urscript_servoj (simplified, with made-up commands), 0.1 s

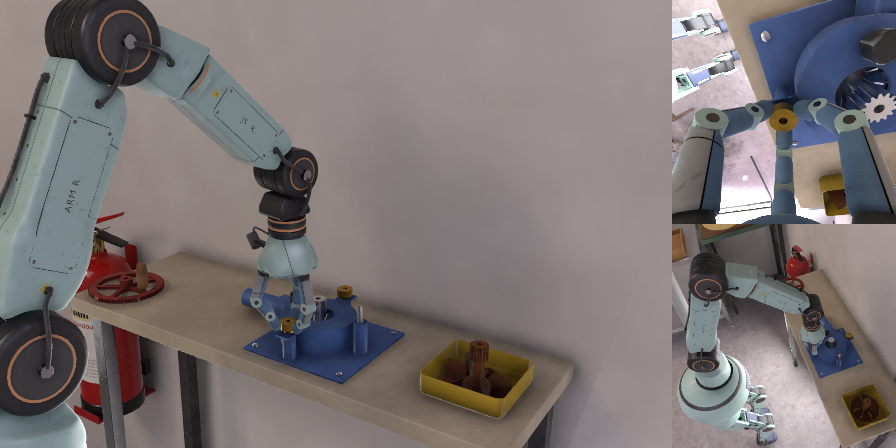R joints 9 11 115 1 47 34, 404 -69 70, 0 0 -100, 72 -69 0, 22, tips 0 -20 146, 16 10 146, -16 10 146. Torso joints 296. Base. Camera -453 -739 606, 78 53 -32, 56 -83 0
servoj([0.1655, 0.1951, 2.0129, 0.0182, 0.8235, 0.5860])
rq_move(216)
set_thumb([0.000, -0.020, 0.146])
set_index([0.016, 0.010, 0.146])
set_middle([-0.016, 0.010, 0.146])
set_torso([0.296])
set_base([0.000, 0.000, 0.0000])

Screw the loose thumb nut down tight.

servoj([0.1658, 0.1943, 2.0142, 0.0203, 0.8253, 1.0939])
rq_move(242)
set_thumb([0.000, -0.008, 0.140])
set_index([-0.002, -0.001, 0.135])
set_middle([0.001, 0.000, 0.136])
set_base([0.000, 0.000, 0.0001])
